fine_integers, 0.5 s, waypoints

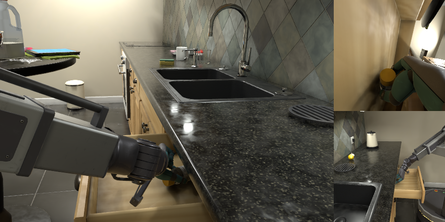R 146 690 769, 37 72 -58, -90 44 -2, 36, tips 15 16 122, 24 65 123, 6 68 122, -7 29 63, -17 31 56. Camera 500 100 1165, -53 80 -30, 83 56 2
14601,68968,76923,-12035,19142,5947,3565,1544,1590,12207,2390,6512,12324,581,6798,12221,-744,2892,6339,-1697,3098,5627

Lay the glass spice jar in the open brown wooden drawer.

14574,68962,76994,-12037,19130,5945,3769,1544,1490,12207,2390,6612,12324,585,6915,12224,-744,2892,6239,-1697,3098,5527
